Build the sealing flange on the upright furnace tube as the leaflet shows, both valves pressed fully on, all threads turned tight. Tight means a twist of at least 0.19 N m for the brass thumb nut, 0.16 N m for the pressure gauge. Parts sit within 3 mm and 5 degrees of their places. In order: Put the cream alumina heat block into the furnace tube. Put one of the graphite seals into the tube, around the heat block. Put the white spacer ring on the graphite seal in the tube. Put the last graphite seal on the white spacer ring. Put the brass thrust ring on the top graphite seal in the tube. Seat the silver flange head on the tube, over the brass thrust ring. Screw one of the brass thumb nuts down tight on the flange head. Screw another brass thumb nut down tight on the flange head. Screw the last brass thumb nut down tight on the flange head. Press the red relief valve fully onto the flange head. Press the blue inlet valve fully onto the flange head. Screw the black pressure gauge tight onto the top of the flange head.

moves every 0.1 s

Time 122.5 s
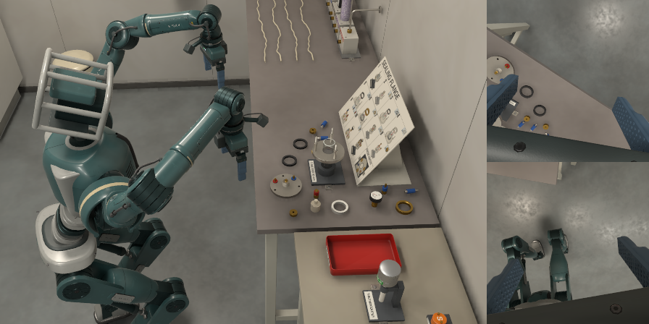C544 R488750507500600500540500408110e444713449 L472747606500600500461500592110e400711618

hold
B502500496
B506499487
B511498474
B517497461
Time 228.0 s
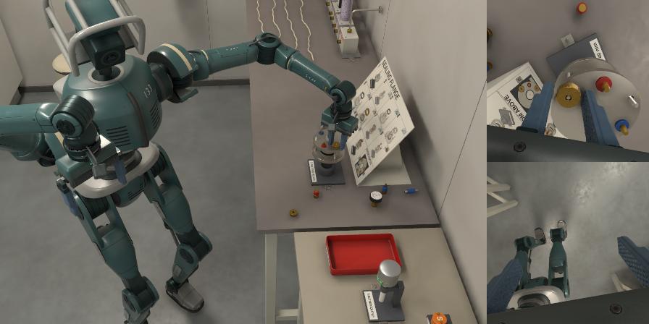C544 R420704436500600500431500427110e349667454 L571795573500600500423499563033e515728621

L500500500500444500500
L500500500500443500500e501497500
L500500500500443500500
L500499500500444500500
L500500500500444500500
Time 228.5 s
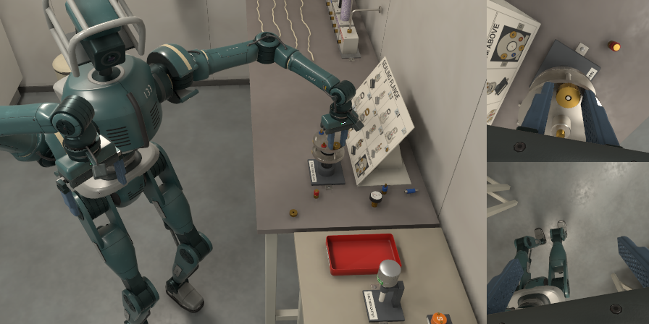C544 R420704436500600500431500427110e349667454 L571795573500600500409500458033e515728621

L500500500500443500500
L500500500500443500500
L500500500500444500500
L500500500500443500500
L500500500500443500500e500498500
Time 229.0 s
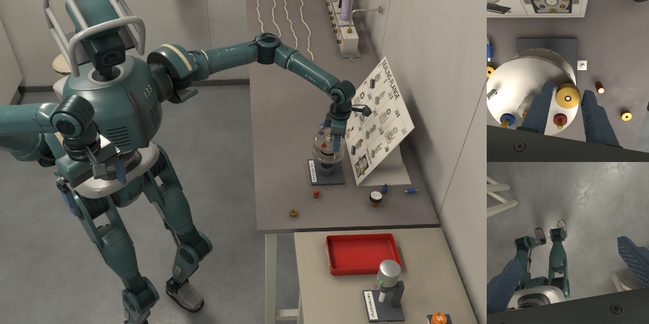C544 R420704436500600500431500427110e349667454 L571795573500600500489500401033e515728621

L500500500500447500500
L500500500499467500500
L500500500500487500500
L500500500
L500500499500501500467
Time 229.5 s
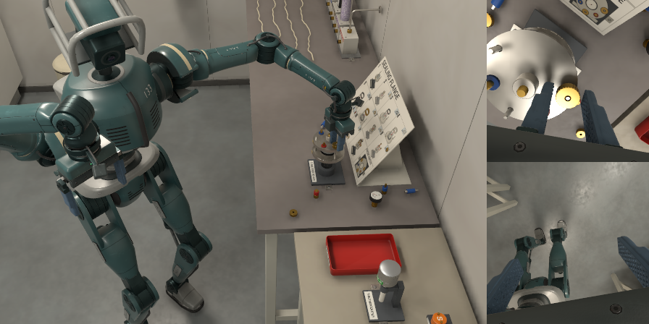C544 R420704436500600500431500427110e349667454 L571795573500600500539500408033e515728621

hold
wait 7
L500501500
hold
hold
L500501499500523500500
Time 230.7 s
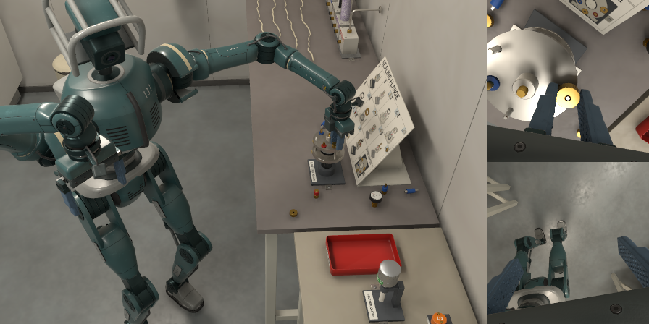C544 R420704436500600500431500427110e349667454 L571795573500600500538500408024e515728621

L500501499500546500500
L500501500500556500500
L500501500500558500500
L500501500500559500500e501496500
L500501500500558500500
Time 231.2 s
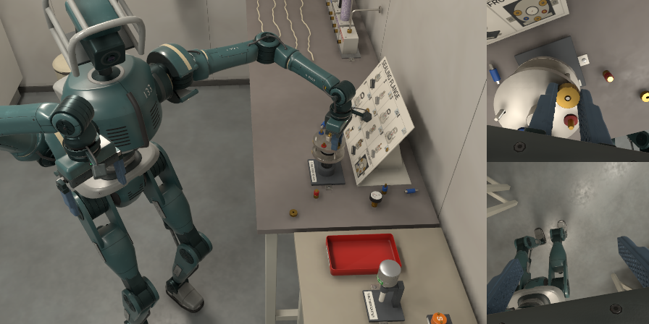C544 R420704436500600500431500428110e349667454 L571796573500600500439500421024e515728621

L500501500500558500500
L500501500500557500500
L500501500500558500500
L500501500500557499500
L500501500500556499500
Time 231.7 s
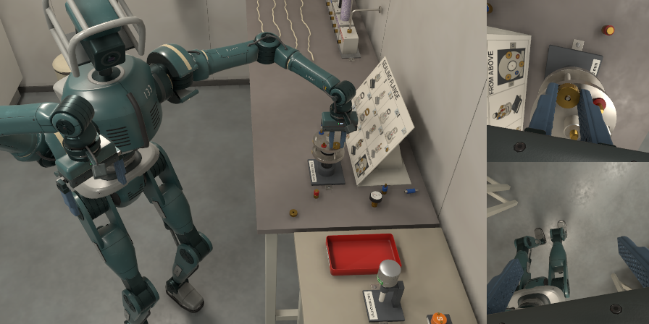C544 R420704436500600500431500427110e349667454 L571796573500600500401500511024e515728621

L500501500500553500500
L501500500500540500500
L501500500500526500500
L501500500500513499500
hold
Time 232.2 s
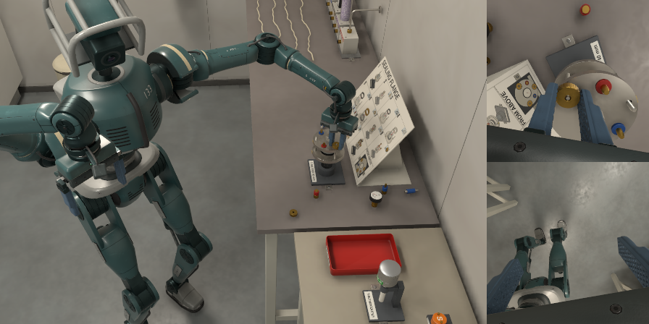C544 R420704436500600500431500427110e349667454 L571796573499600500418499558025e515728621

hold
L500500500500524500500
L500500500500547500500
L500500500500557500500e501498499
L500500500500555500500
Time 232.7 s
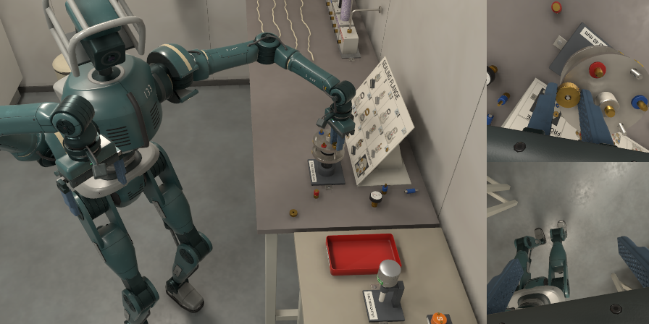C544 R420704436500600500431500427110e349667454 L571796573500600500468500595026e515728621

L500500500500536500500
hold
L500500500500504500500
hold
hold
L500500500500501500510
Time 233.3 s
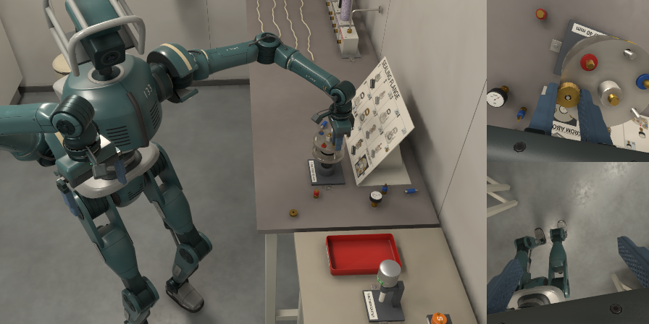C544 R420704436500600500431500427110e349667454 L571796573500600500489500599024e515728621

L500500500500501500509
hold
hold
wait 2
L500487500
L500472501500497500511
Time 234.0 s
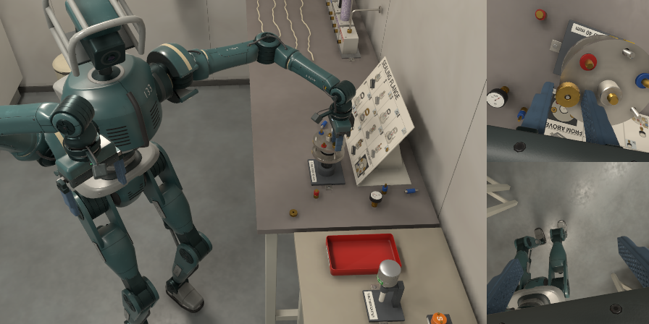C544 R420704436500600500431500427110e349667454 L571794573500600500489500599033e515728621

L500460508500484500500
L500458518500471500500
L501467528500465500500
L500480534500464500500
L500491538500463500500
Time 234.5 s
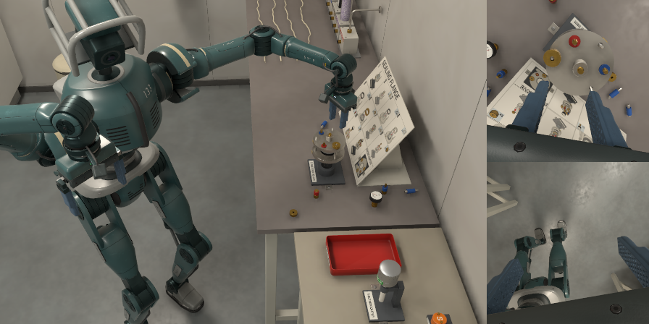C544 R420704436500600500431500427110e349667454 L571777582500600500451500587044e511724628

L499498539500462501500
L499502538500461501500
L499504536500462500500
L499505534500462500500
L498506533500462500500
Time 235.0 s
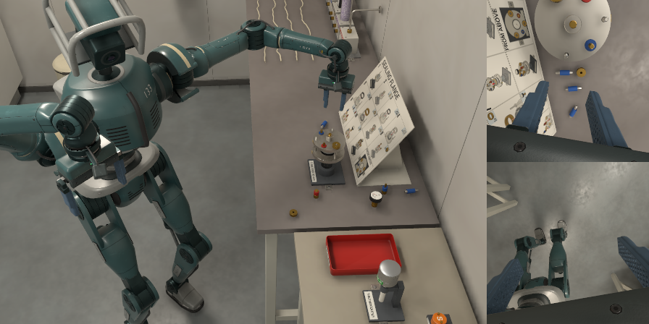C544 R420704436500600500431500427110e349667454 L571777601500600500407500536044e504724637

L498507533500462500500
L499507533500462500500
L499508531500462500500
L498510531500462500500e491503509
L497512530500462500500e491503509
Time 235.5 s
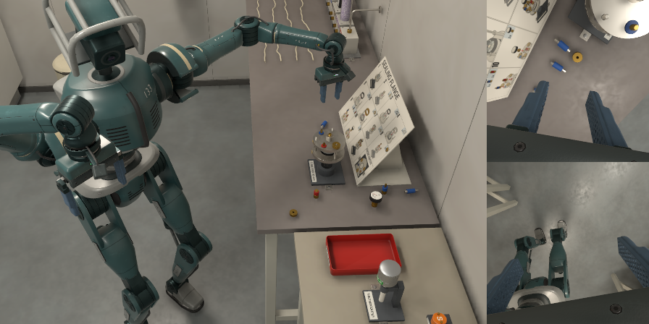C544 R420704436500600500431500428110e349667454 L570781620500600499408500460044e498724643

Re501500501 L497515528500463500500e492503507
L497520524500463500500
L497525518500463500500
L496529512500462500500
L495531503500462500500
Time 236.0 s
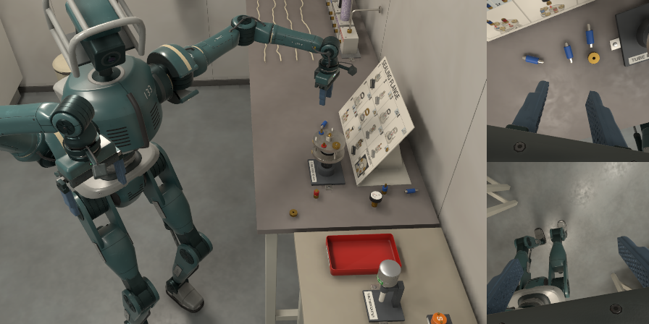C544 R420704436500600500431500427110e349667454 L568792631500600499454500411044e495725646

L495533493500462500500
L495534486500462500500
L496533482500462500500
L496534481500462500500
L495537478500462500500
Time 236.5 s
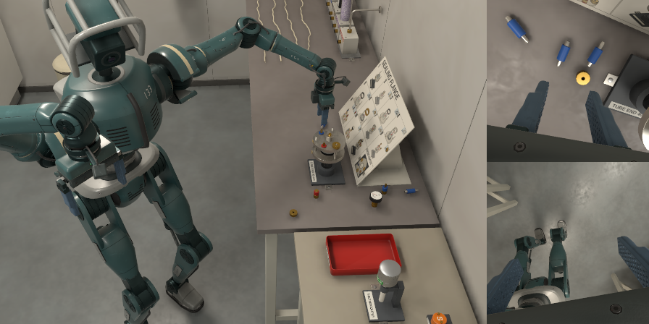C544 R420704436500600500431500427110e349667454 L566808626500600500514500401044e499726643

L495538478500463500500
L496535482500469500500
L497529488500477500500
L498516494500488500500
hold
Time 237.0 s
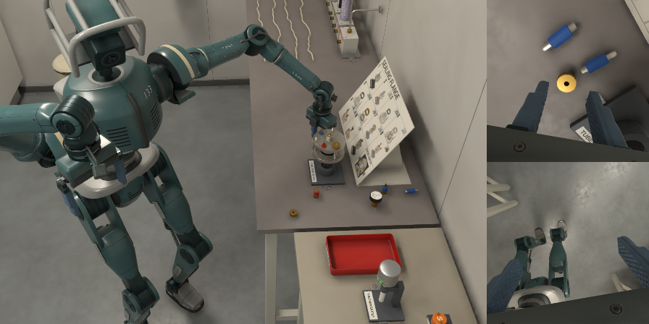C544 R420704436500600500431500427110e349667454 L564826617500600500564500423044e504730637

L500500500
hold
L500502500
L500510500
L499519500
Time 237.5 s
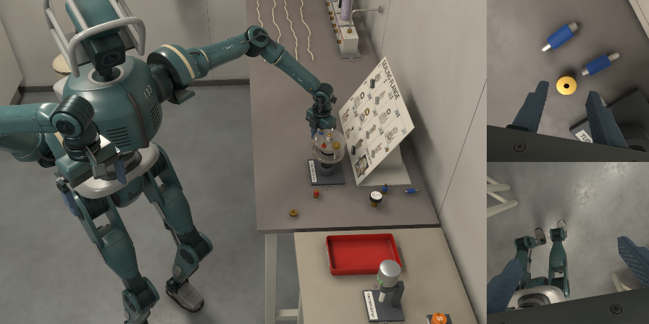C544 R420704436500600500431500427110e349667454 L564829617500600500564500423044e505730636

L499523500
L499521501
L500512501
hold
hold
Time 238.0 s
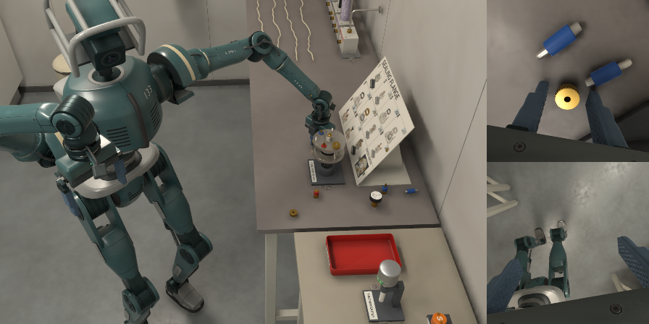C544 R420704436500600500431500427110e349667454 L563836617500600500564500423044e507733633

L500500500500500500460
L500500500500500500460
L500500500500500500460
hold
hold
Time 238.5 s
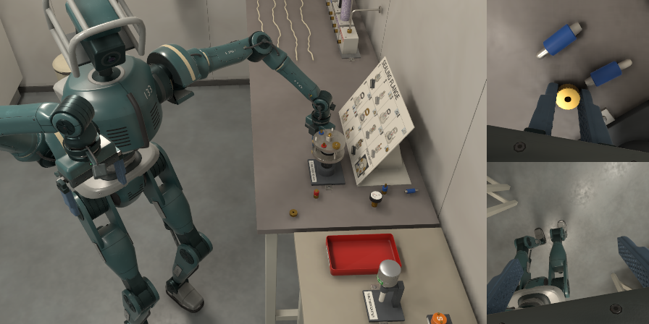C544 R420704436500600500431500427110e349667454 L563836617500600500564500423024e507733633

hold
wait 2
L500487500500497500500
L501473500500492500500
L501458500499482500500
L502449499499473500500
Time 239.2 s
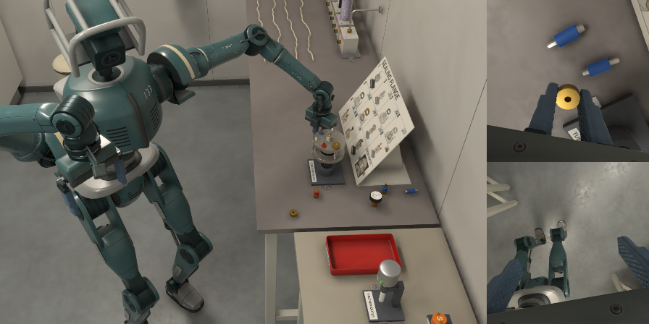C544 R420704436500600500431500427110e349667454 L564823617500600500577499436024e504729637

L504447497500467500500
L505448494500465500500
L505451492500464501500
L505453491500463501500
L506455485500463500500
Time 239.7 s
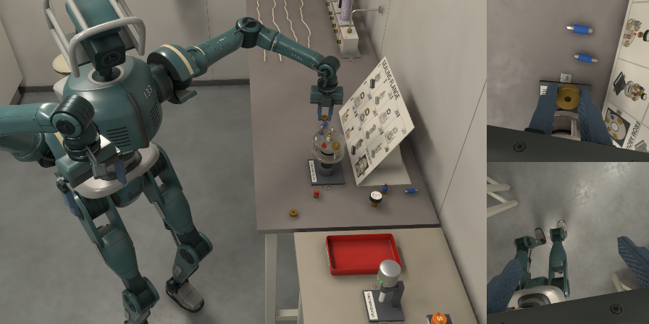C544 R420704436500600500431500427110e349667454 L567796613500600500600500495024e499725642

L508458478500464500500
L509466467500466500500
L509475460500468501500
L507489465500477500500
L505500477499486500500
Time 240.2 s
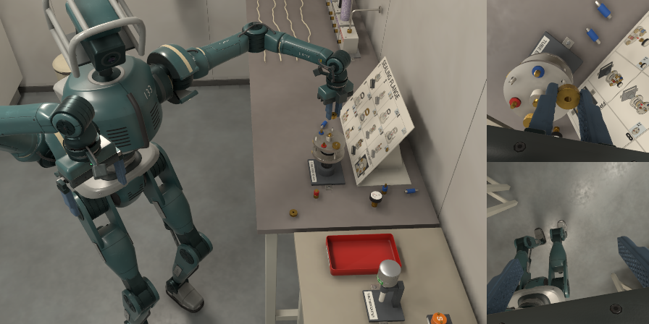C544 R420704436500600500431500427110e349667454 L571783597500600501589499546024e505726636

L502504490499494500500
L501502497500498500500
hold
hold
L499510500
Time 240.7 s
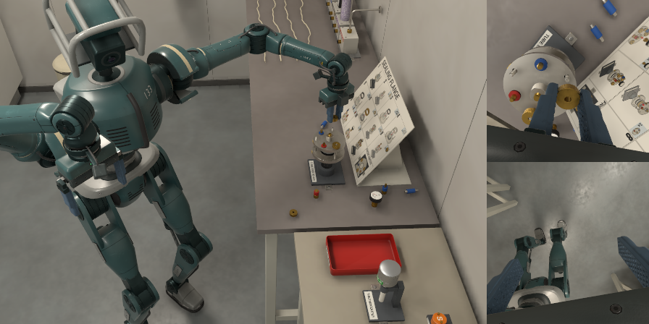C544 R420704436500600500431500427110e349667454 L571784595500600500587499549024e507726634

L499519500
L500519499
L501513499
L500510500
L500509500
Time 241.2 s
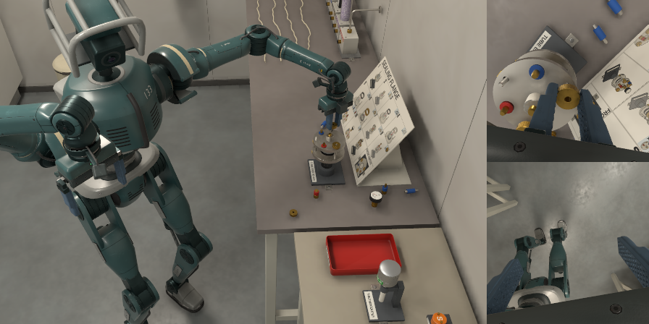C544 R420704436500600500431500427110e349667454 L571793595500600500587500549024e507727633

L499509500
L500509500
L500506500
hold
hold
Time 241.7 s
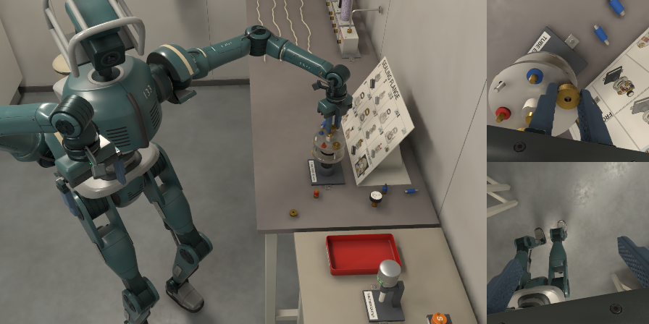C544 R420704436500600500431500427110e349667454 L571795595500600500587499549024e507728633

L500502500500522500500
L500502500500544500500
L500502500500555500500
L500502499500555500500
L500502499500555500500
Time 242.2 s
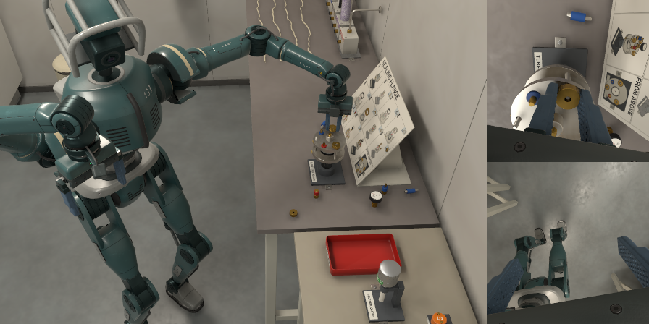C544 R420704436500600500431500427110e349667454 L571795595500600500596500472024e507728633

Re500500500 L500502499500557500500e501497499
L500502500500556500500
L500502500500556500500
L500502500501556500500
L500502500501555500500
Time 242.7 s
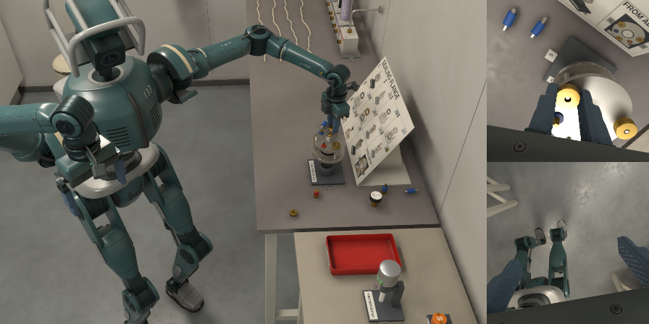C544 R420704436500600500431500427110e349667454 L571795595500600500528500404024e507727633

L500502500500555500500
L500502500500556500500
L500502500501556500500
L500502500501556500500
L500502500500556500500
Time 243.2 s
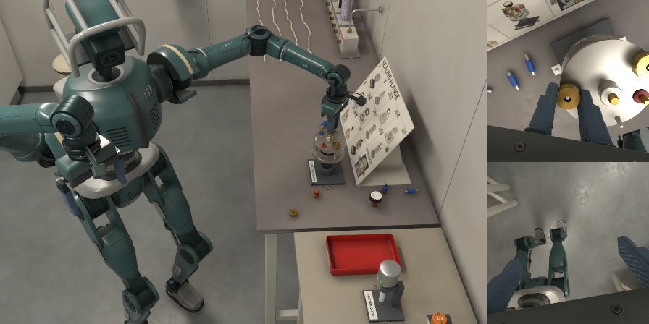C544 R420704436500600500431500427110e349667454 L571795595500600500434500425024e507728633

L500502500500556500500
L500502500500556499500
L500502500500557499500
L500502500500556500500
L500502500501556500500
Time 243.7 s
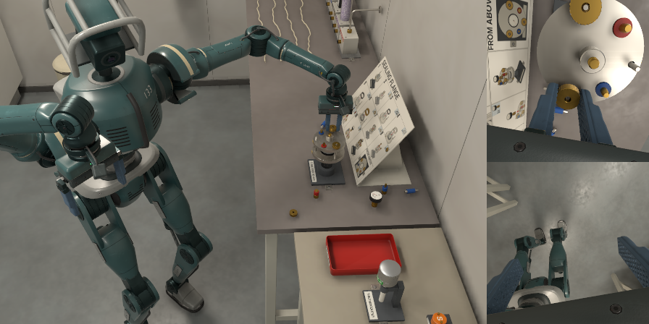C544 R420704436500600500431500427110e349667454 L571795595500600500400500505024e507728633

L500502500501557499500
L500501500500557500500
L500501500500556500500e500497500
L500501500500556500500
L500501500500556500500
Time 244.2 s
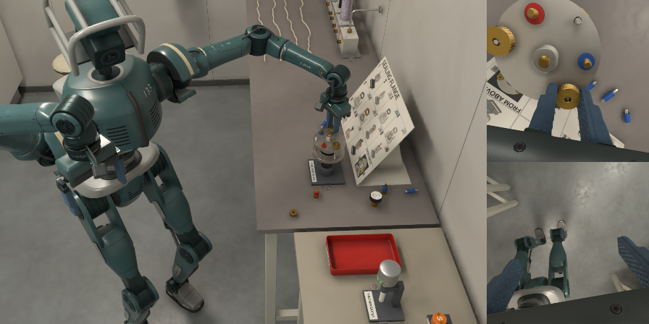C544 R420704436500600500431500427110e349667454 L571795595500600500460500592024e507727633

L500501500500556500500
L501501500500555500500
L501501500500551500500
L501501500500533499500
hold
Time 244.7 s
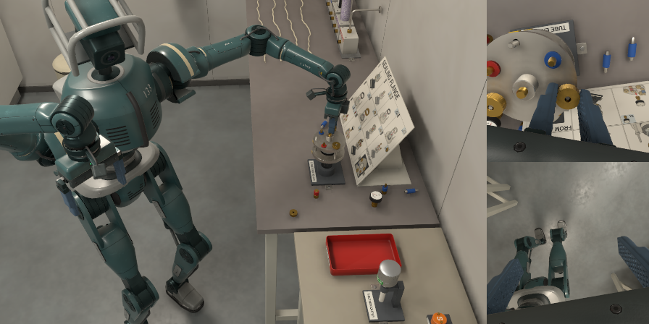C544 R420704436500600500431500427110e349667454 L571795595500600500537500593024e507728633

L500501500500502500500
hold
hold
L501501500500500500510
L501501500500500500509
L500501500
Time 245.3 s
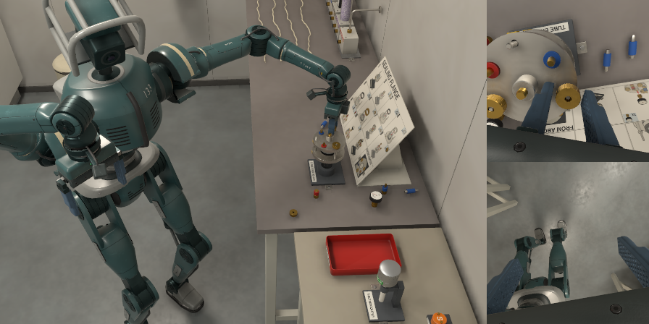C544 R420704436500600500431500427110e349667454 L571796595500600500538500592033e507728633

L500500500500499500500
L500500500500495500500
L500500500500476500500
L500500500500456500500
L500500500500445500500
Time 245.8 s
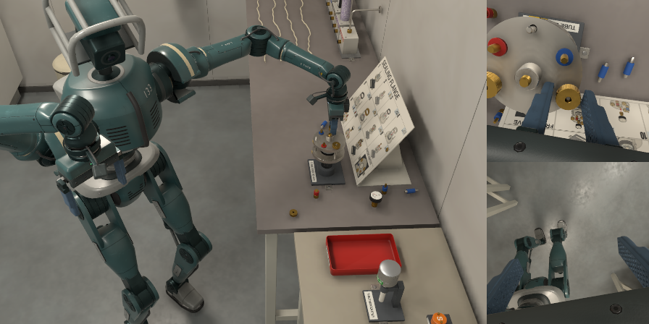C544 R420704436500600500431500427110e349667454 L571796595500600500496500600033e507728633

L500500500500442500500
L500500500500442500500
L500500500500442500500
L500500500500443500500
L500500500500443500500
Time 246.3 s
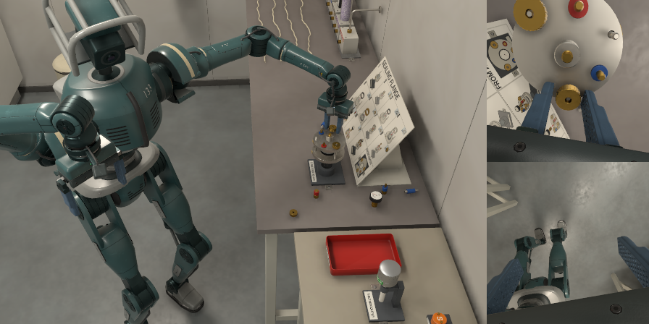C544 R420704436500600500431500427110e349667454 L571796595500600500412500547033e507728633

L500500500500443500500
L500500500500443500500
L500500500500443500500
L500500500500442500500
L500500500500442499500
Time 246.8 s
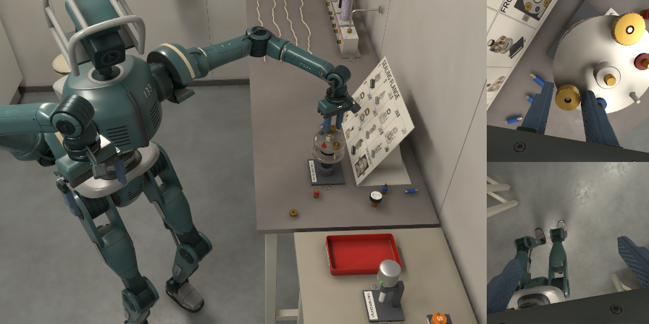C544 R420704436500600500431500427110e349667454 L571796595500600500415500448033e507728633

L500500500500442499500
L500500500499442500500
L500500500499442500500
L500500500500442500500
L500500500500442500500
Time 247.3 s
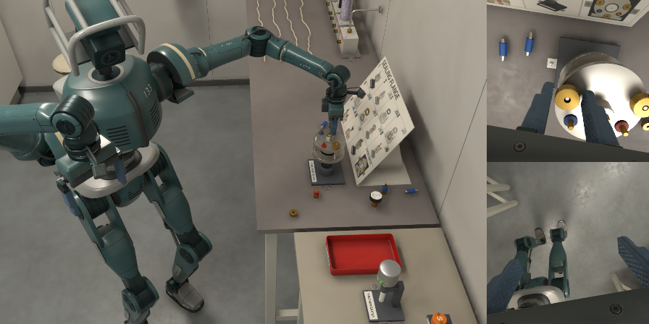C544 R420704436500600500431500427110e349667454 L571796595500600500503500400033e507729633

L500500500500443500500e501497501
L500500501500443500500
L500499500500442500500
L500500500500442501500
L500500500499443500500
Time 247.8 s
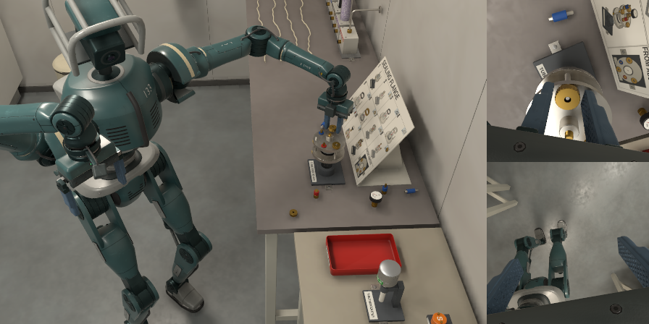C544 R420704436500600500431500427110e349667454 L571796595500600500588500452033e507728633

L500500500499442500500
L500500500500443500500
L500500500500442500500
L500500500500442500500
L500500500500445500500
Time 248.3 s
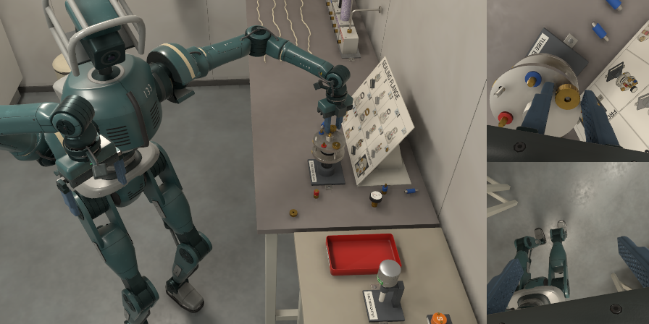C544 R420704436500600500431500427110e349667454 L571796595500600500586500550033e507728633

L500500500500465500500
L500501500500486500500
hold
L500500500500500500467
hold
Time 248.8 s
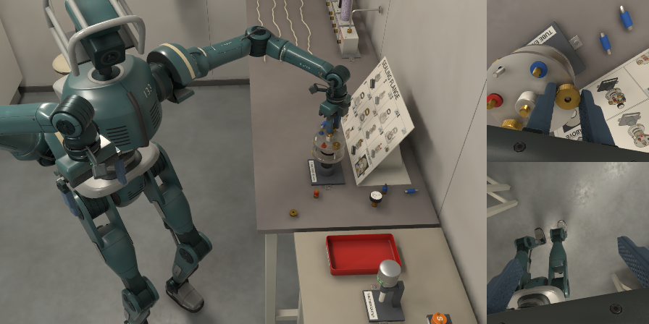C544 R420704436500600500431500427110e349667454 L571796595500600500573500568025e507728633

hold
hold
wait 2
L500500500500524500500
L500500500500547500500
L500500500500557500500
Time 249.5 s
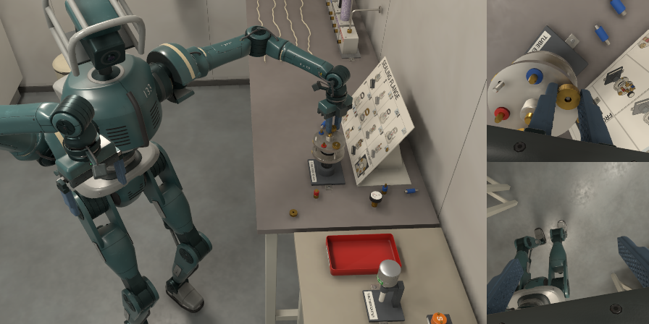C544 R420704436500600500431500427110e349667454 L571796595500600500591500540024e507728633

L500500500500557500500
L500500500500557500500
L500500500501557500500
L500500500501558500500e501497500
L500500500500558500500
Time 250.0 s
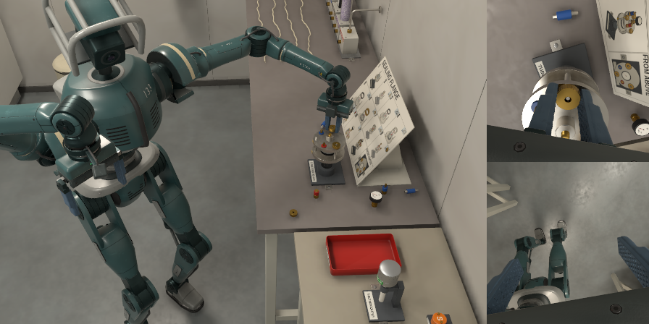C544 R420704436500600500431500427110e349666454 L571796595500600500582500443024e507728633

L500500500500559500500
L501499500500558500500
L501499500500557500500
L501499500500557500500
L501499500500558499500
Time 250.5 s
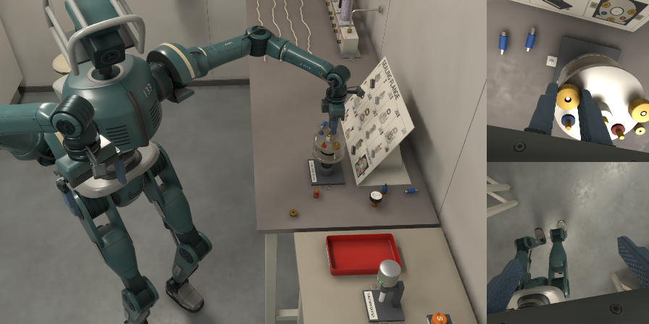C544 R420704436500600500431500427110e349666454 L571796595499600500491500400024e507728633

L501499500500558499500
L501499500500558499500
L501499500500557499500
L501499500500558499500
L500499499500557500500
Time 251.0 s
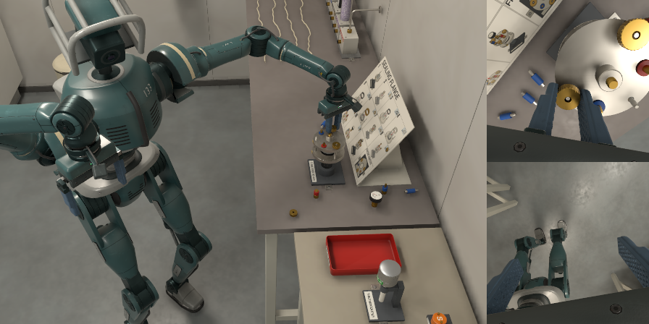C544 R420704436500600500431500427110e349666454 L571796595500600500409500458024e507728633

L500499499500557500500
L500499499500558499500
L500499499500558499500
L500499500500558500500
L500499500500558500500
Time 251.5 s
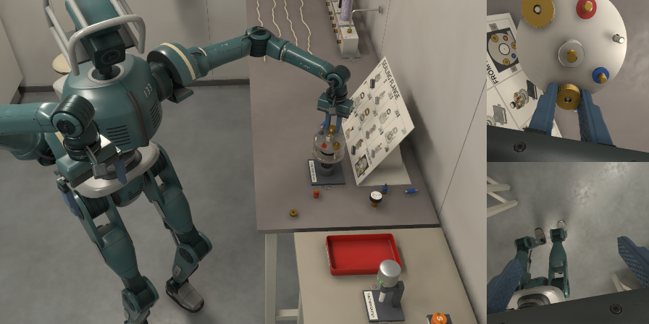C544 R420704436500600500431500427110e349666454 L571796595500600500418500557024e507729633

L500499500500557499500
Re500501500 L500499499500557499500e500496500
L500499499500558500500
L500499500500558500500
L500499500500554500500
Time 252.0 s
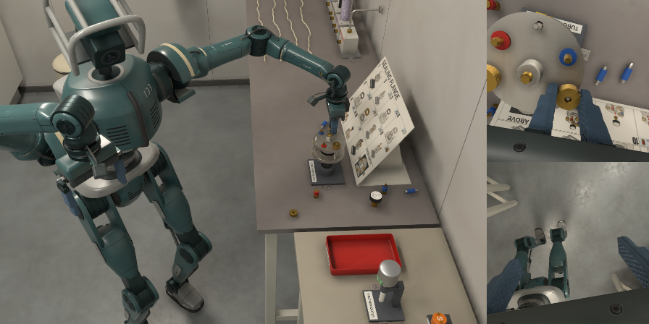C544 R420704436500600500431500427110e349667454 L571796595500600500497500600024e507728633

L500499500500535500500
hold
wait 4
L500498500
hold
hold
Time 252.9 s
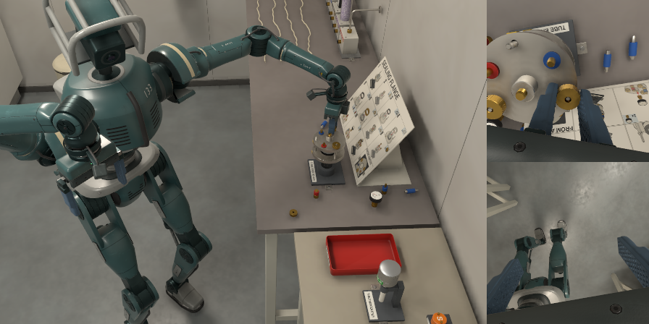C544 R420704436500600500431500427110e349667454 L571796595500600500538500593024e507728633

L500498500500500500510
L500498500500500500509
hold
hold
L500501500500488500500
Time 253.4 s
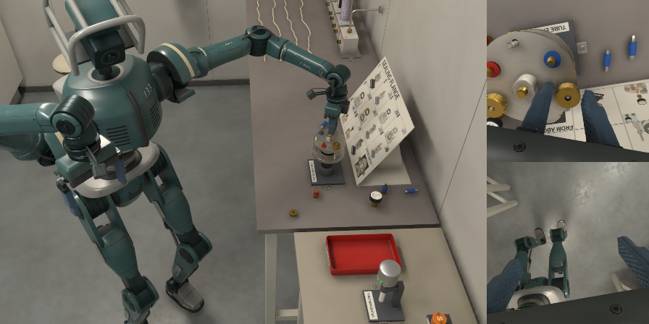C544 R420704436500600500431500427110e349667454 L571795595500600500536500593033e507728633

L500500500500466500500
L499500500500449500500
L499500500500443500500
L500500500500443500500
L500500501500443500500
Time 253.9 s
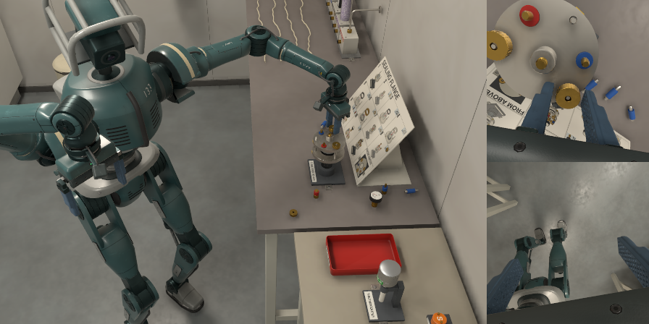C544 R420704436500600500431500427110e349667454 L571795595500600500447500585033e507728633

L500500500500443500500
L500500500500442500500
L500500500500442500500
L500501500499443500500
L500500500499443500500
